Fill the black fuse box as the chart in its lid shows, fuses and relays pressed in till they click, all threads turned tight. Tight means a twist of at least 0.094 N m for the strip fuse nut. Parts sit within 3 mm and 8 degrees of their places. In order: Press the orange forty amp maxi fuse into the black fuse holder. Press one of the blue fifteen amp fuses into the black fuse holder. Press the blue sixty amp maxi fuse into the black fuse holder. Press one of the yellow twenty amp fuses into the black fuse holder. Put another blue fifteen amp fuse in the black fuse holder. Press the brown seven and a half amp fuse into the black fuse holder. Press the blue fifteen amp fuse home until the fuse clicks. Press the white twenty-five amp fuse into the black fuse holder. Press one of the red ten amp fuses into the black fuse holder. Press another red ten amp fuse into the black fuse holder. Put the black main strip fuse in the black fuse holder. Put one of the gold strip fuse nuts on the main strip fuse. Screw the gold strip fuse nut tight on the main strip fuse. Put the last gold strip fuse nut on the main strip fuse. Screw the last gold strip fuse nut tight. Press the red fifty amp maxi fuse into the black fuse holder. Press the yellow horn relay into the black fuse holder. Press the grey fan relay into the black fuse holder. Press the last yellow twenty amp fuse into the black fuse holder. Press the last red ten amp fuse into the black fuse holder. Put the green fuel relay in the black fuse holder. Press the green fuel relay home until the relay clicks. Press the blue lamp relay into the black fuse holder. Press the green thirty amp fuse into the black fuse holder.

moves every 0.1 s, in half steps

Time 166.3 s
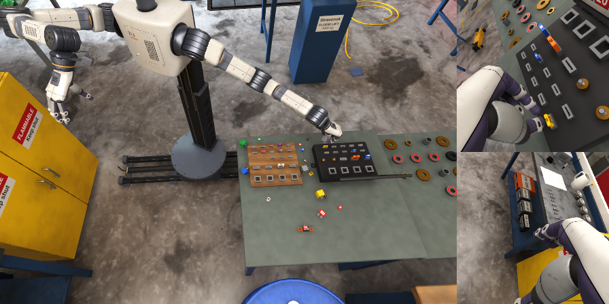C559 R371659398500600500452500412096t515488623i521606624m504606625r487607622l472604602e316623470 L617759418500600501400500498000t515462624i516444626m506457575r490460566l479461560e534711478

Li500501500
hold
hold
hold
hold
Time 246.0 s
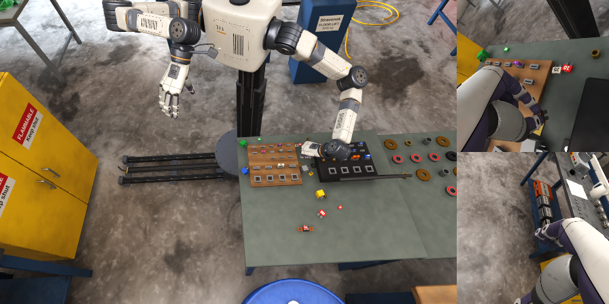C559 R461659400500600500452500412096t515488623i521606624m504606625r487607622l472604602e406623472 L591768405500600500576500435000t514459624i517443625m507455563r490457556l478458551e632697458

L455478463500444500500
L443488450500440500500
L437494445500440500500
L434500445500440500500
L435500446499442502500
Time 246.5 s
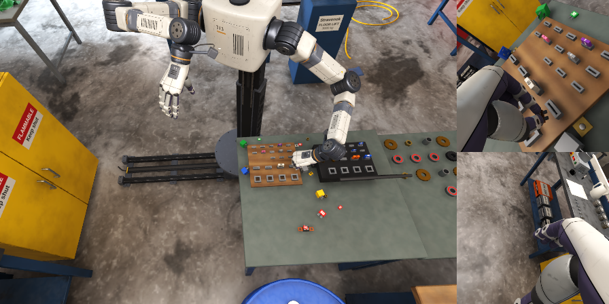C559 R461659400500600500452500412096t515488623i521606624m504606625r487607622l472604602e406623472 L576766391500600500599500484000t514459624i517443625m507455563r490457556l478458551e628704458

L439500449499444502500
L443500453500448500500e479522491
L446500452500450500500
L446500452499452502500
L448500457497454500500
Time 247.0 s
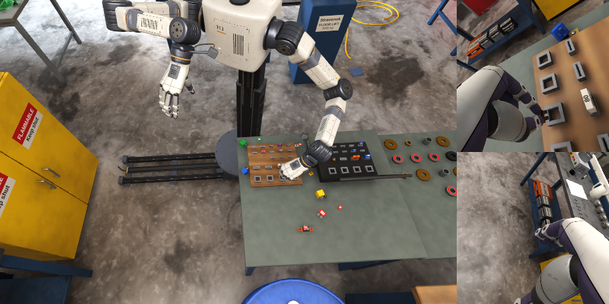C559 R461659400500600500452500412096t515488623i521606624m504606625r487607622l472604602e406623472 L561766378500600500595500530000t514459624i517443625m507455563r490457556l478458551e621711455

L451500459498456499500
L452500460500456500500
L452500460500454500500
L451502459500454500500
L451502459499454502500
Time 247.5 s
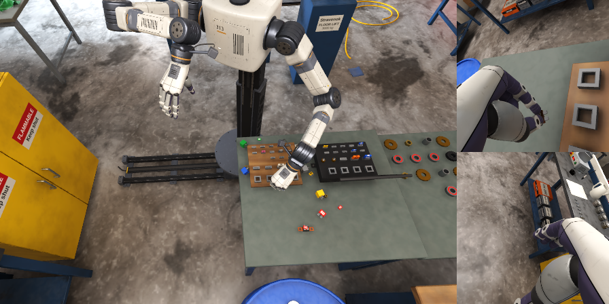C559 R461659400500600500452500412096t515488623i521606624m504606625r487607622l472604602e406623472 L548766367500600501575500566000t514459624i517443625m507455563r490457556l478458551e611720451

L454506459498452499500
L457514464498452499500e423548499
L471534476500450500500
L486554488500454500500
L497554497498470499500
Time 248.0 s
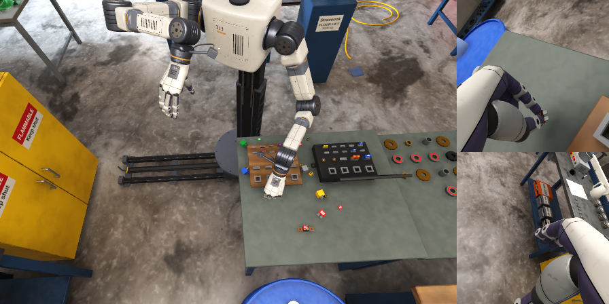C559 R461659400500600500452500412096t515488623i521606624m504606625r487607622l472604602e406623472 L540775360500600501540500591000t514459624i517443625m507455563r490457556l478458551e593731452

L500540500498488499500
L502522501
hold
hold
hold
L503502500
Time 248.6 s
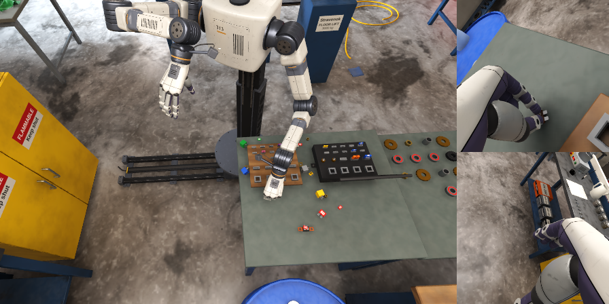C559 R461659400500600500452500412096t515488623i521606624m504606625r487607622l472604602e406623472 L540779360500600500538500592000t514459624i517443625m507455563r490457556l478458551e590733454

L504502498
L504502498t502492497i500510497m500500502r500501502l500501501
Lt501501499i499502499m500501507r500501504l501502506
Lt501508500i498497500m500501506r500502508
Lt501508500i499496500m500501508r500501505l501502507
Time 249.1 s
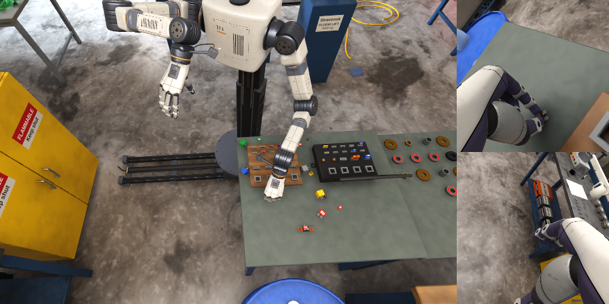C559 R461659400500600500452500412096t515488623i521606624m504606625r487607622l472604602e406623472 L541779360500600500538500592000t515463624i516442625m507456569r490459562l479460556e590733454

Lt501507501
L500498500r500500502
L500484500t500501500m500500502
L501468498503500505500r500500502
L505470491512502520500
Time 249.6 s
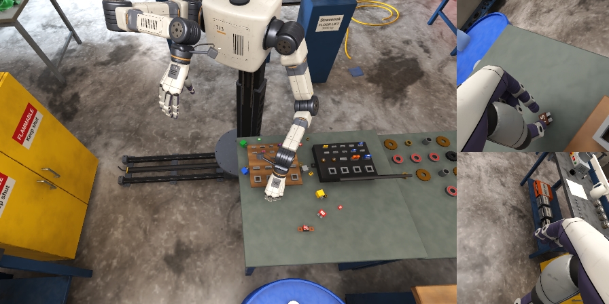C559 R461659400500600500452500412096t515488623i521606624m504606625r487607622l472604602e406623472 L541775360497600502538500592004t515468624i515439625m507457574r490459565l479461559e591732453

L508480481521506538500i500501500r500501502
L513486472526508547500t501495499i501505499m500500499r500501500
L514488470527508551500t500498500i500501500m499500500r500501501
L512490473525508552500t501496499i501504499m499500499r500500499
L509492476522508549500t500502501i500499501m500500501r500500501
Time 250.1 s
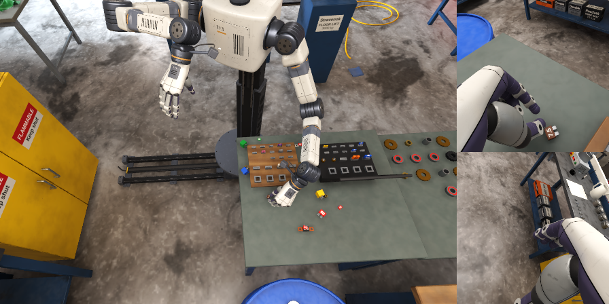C559 R461659400500600500452500412096t515488623i521606624m504606625r487607622l472604602e406623472 L543771354456586524546498589000t515464623i516443625m506457574r490460565l479461559e594727444

L506500484515506538500t500497499i500504499m500500499r500500499
L503508490511502525500t499501501i499498501m500500501r500500501
L501508496505500512500
Lt500502501
Li500499500
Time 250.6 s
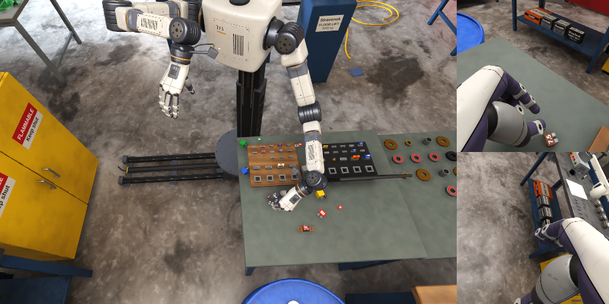C559 R461659400500600500452500412096t515488623i521606624m504606625r487607622l472604602e406623472 L543771352443576530547500588001t515466624i516441626m506457575r490460566l479461559e591726438

hold
L499504502
L498510512501498498500
L499518523501496498500
L500528531500494500500m500500499
L502532533500494500500
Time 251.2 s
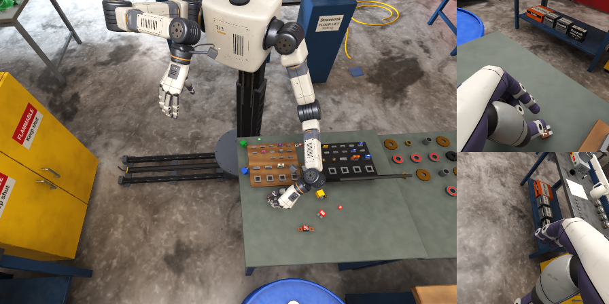C559 R461659400500600500452500412096t515488623i521606624m504606625r487607622l472604602e406623472 L543775356443577529545500589001t515466624i516441626m506457575r490460566l479461559e591728443

L501530521500496500500
L499524507
L500514500
hold
L500504500t499500500
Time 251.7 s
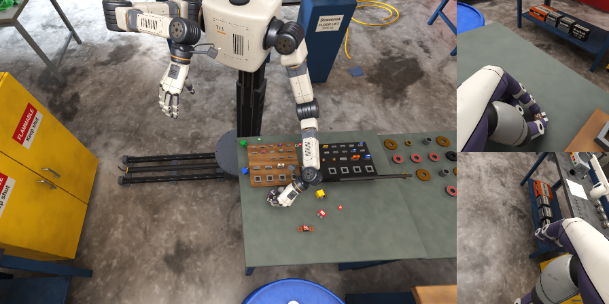C559 R461659400500600500452500412096t515488623i521606624m504606625r487607622l472604602e406623472 L543780359442576528543500590002t516466625i516441626m506457574r490460566l479461559e590730446

Lt499494500i500505500
hold
Li501506500
Lt499495499i501505499
Lt499493497i501507497r500500499
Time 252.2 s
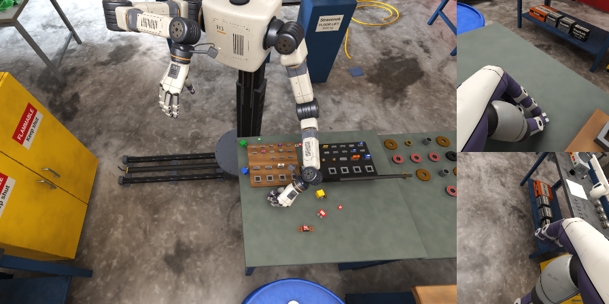C559 R461659400500600500452500412096t515488623i521606624m504606625r487607622l472604602e406623472 L543780359442576528543500590000t517462625i517446626m506457574r490460566l479461559e590730446

Lt500488495i502511495m500500497r500500497l500500498
L500504500t500484494i502514494l501500497
L500496500m500500497r500500497
L500484500m500500497r500500497l501499497
L500470500t500487495i502513495m500500497r500500497
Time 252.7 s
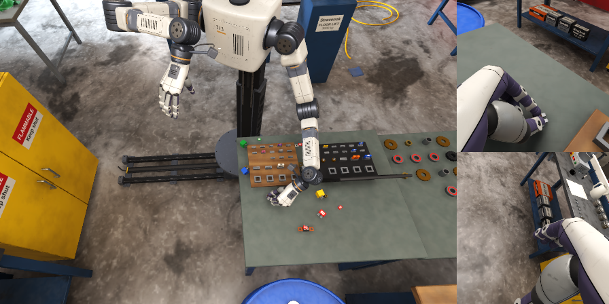C559 R461659400500600500452500412096t515488623i521606624m504606625r487607622l472604602e406623472 L542778359442577528543500590000t515462624i516446626m506457570r490460562l479461556e591730446

L502462501t501491497i502508497m500500497r500500497l500500498
L502474501t501493498i501507498m500500497r500500497l500500498
Lm500500497r500499498l500499498
Lm500499498
L498500499
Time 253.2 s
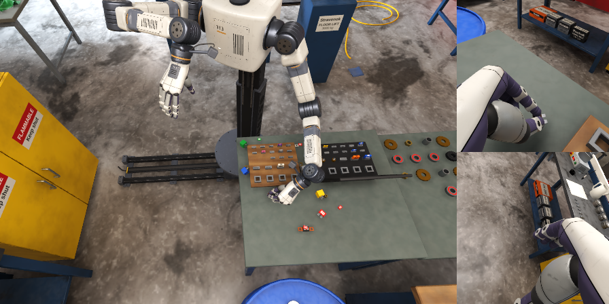C559 R461659400500600500452500412096t515488623i521606624m504606625r487607622l472604602e406623472 L543773359442577528543500590000t514462624i516446626m506456566r490459559l479460553e593729447

Lr499499499
hold
L499492502494502498500
L499478502485504496500
L504462508472508493500
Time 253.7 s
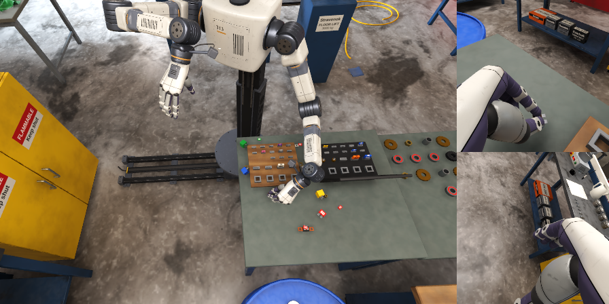C559 R461659400500600500452500412096t515488623i521606624m504606625r487607622l472604602e406623472 L542771359444579525545503589000t514462624i516446626m506456565r490459558l479459553e594729448

L509454518458514488500e521504544
L517456530450518485500e525504557
L525466545447520482500
L535480555449522481500t501491497i501508497
L539492559453522479500t502490496i502510496m500500499r500499499l500499499
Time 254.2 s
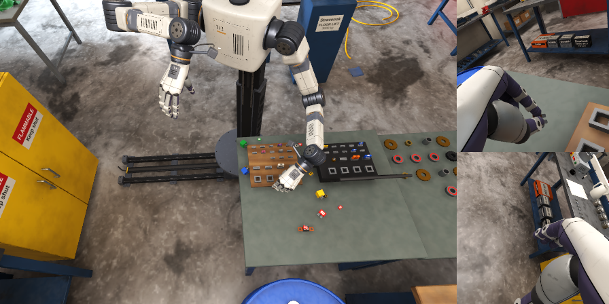C559 R461659400500600500452500412096t515488623i521606624m504606625r487607622l472604602e406623472 L548762367459591495561531573000t514462624i516446626m506456565r490459558l479459553e601729464

L539498559455520479500t502488496i502511496m500500498
L538500560457520477500t502487496i502512495r500499498
L538502558460518477500t502491497i501508497l500500499
L538502558464518475500t502490497i502510497r500499499
L536502556465518473500t501493498i501506498
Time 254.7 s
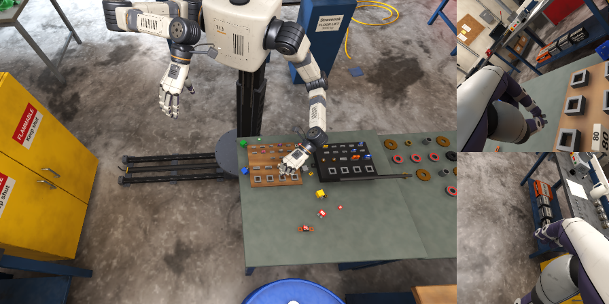C559 R461659400500600500452500412096t515488623i521606624m504606625r487607622l472604602e406623472 L559762382477591465580538546000t514462624i517446626m506455564r490457556l478458551e608725486

L536502553465518473500m500500501r500500501l501500501
L536504551465516473500t501493498
L533504551468516473500e495478571
L531506547469514472500
L527510543472512471500
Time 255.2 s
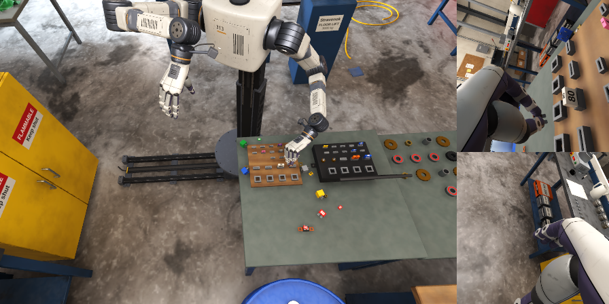C559 R461659400500600500452500412096t515488623i521606624m504606625r487607622l472604602e406623472 L568762394491582443593528525000t514462625i516446626m506455564r490457557l479459552e608719506

L525518536472512471500
L520524529472512471500
L512532520476510475500e487492528
L504540511484506482500e501494508
L500536503491504490500e510496498
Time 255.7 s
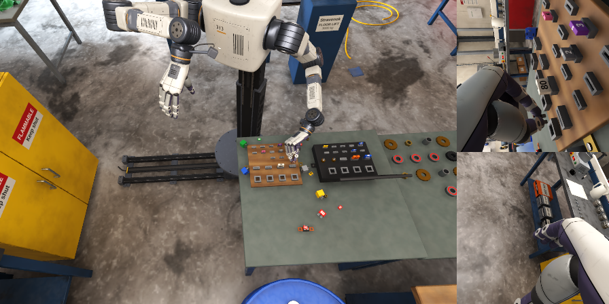C559 R461659400500600500452500412096t515488623i521606624m504606625r487607622l472604602e406623472 L573768401503566425599507511000t514462625i516446626m506455564r490457557l479458552e605715515

L500520500
hold
L500500500
hold
L500502500500500497500
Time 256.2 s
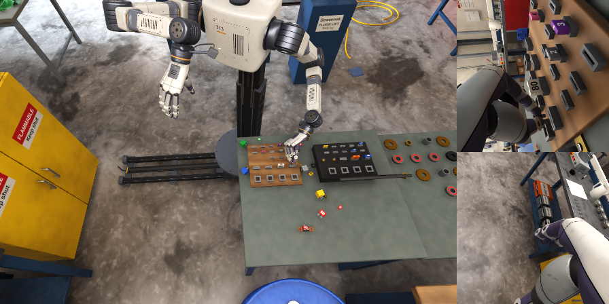C559 R461659400500600500452500412096t515488623i521606624m504606625r487607622l472604602e406623472 L573771401504564424599506510000t514462625i516446626m506455564r490457557l479458552e606715515

L501506498501500493500
L501510498501500493500
L501512498
L500510500
hold
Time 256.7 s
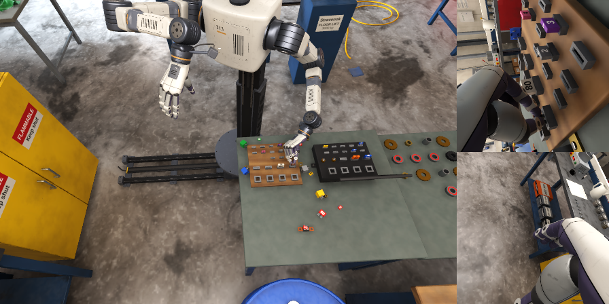C559 R461659400500600500452500412096t515488623i521606624m504606625r487607622l472604602e406623472 L574773401506564424600502510000t514462625i516446626m506455564r490457557l479458552e606716514

hold
hold
L500504500
L500506500m500500501r500500501l500501501
Lt501496498i500503498m500500502r500500502
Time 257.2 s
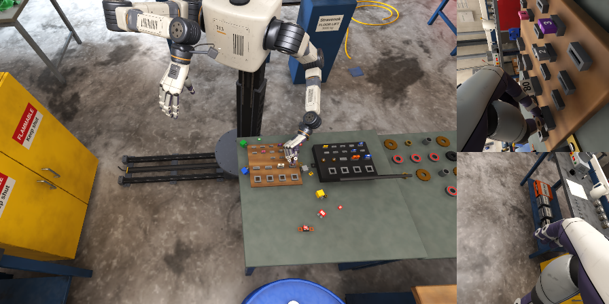C559 R461659400500600500452500412096t515488623i521606624m504606625r487607622l472604602e406623472 L574774401506564424600502510000t514462625i516446626m506455565r490457558l479459552e606716514

L500502500t501502499i500497499m500502504l500500503
Lt501505500i499494500m500501508r500501505l500501503
Lt501506500i499493500r500501504l501502504
Ll501502504
L500496500t500502500i500498500m500500502r500500502
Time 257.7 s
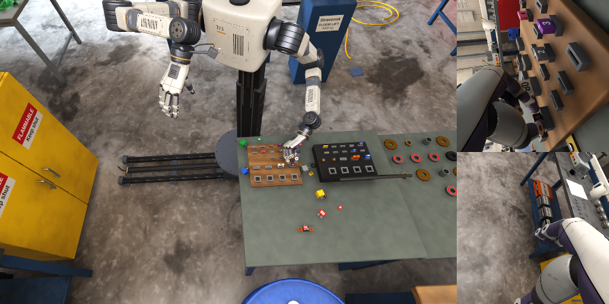C559 R461659400500600500452500412096t515488623i521606624m504606625r487607622l472604602e406623472 L574774401506564424600502510004t515467624i516440625m506456573r490459563l479461557e605716514

L500482500m500500501r500500502
L501468498503496505500l500500501
L503470497510488519500r500501501
L505480497519478534500t500501500i500498500r500501501
L507488495524470540500
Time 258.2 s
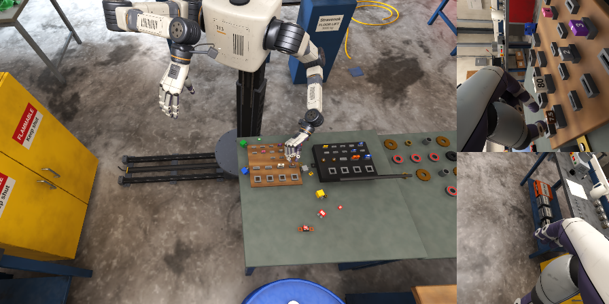C559 R461659400500600500452500412096t515488623i521606624m504606625r487607622l472604602e406623472 L574769401505569427598510516005t515468624i516439625m506456574r490459565l479461559e606715515

L506490492527466543500
L506492492525464542500r500500501
L506492492526462540500i499500500
L506492492529462537500e503496500
L506490492529460534500e517490496
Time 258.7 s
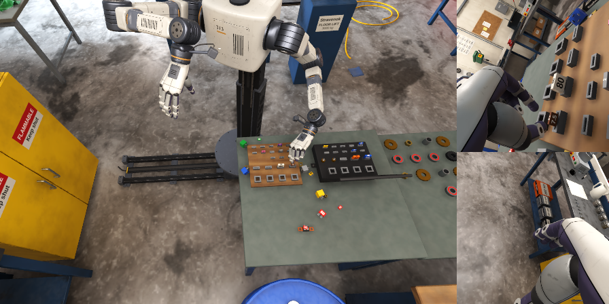C559 R461659400500600500452500412096t515488623i521606624m504606625r487607622l472604602e406623472 L576767399495585448574538555006t515469624i515438625m506456574r490460566l479461559e605716514

L508492494530460533500e507496498
L507492495533458533500e496504499
L505490494533456530500e490510497
L506492492534454528500e484516494
L506492492534454525500e478522489
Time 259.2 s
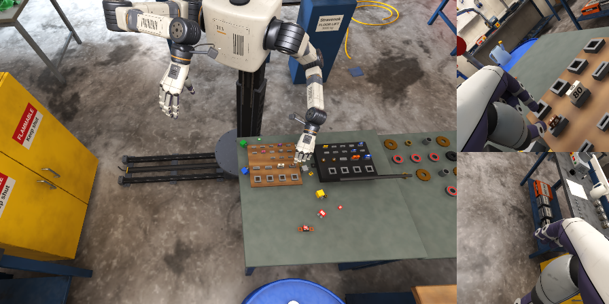C559 R461659400500600500452500412096t515488623i521606624m504606625r487607622l472604602e406623472 L577765398485594470535533588006t515469624i515438625m506456574r490460566l479461559e604717513

L506492492536454522500e484520482
L506494492536456519500e492520475
L508496491534458515500e497518469
L505502494527468512500e505512473
L503510497518480507500e501508480
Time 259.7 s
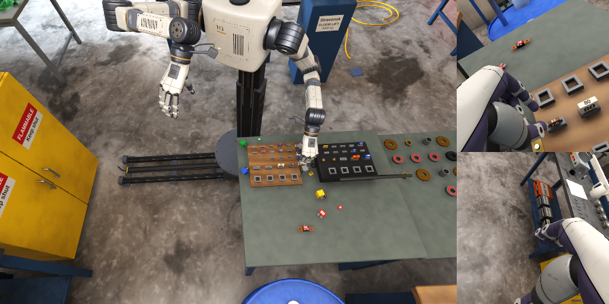C559 R461659400500600500452500412096t515488623i521606624m504606625r487607622l472604602e406623472 L578764397475597492495507600006t515469624i515438625m506456574r490460566l479461559e603722507

L501510498509490502500
hold
L499500502500500500500
hold
L497502500
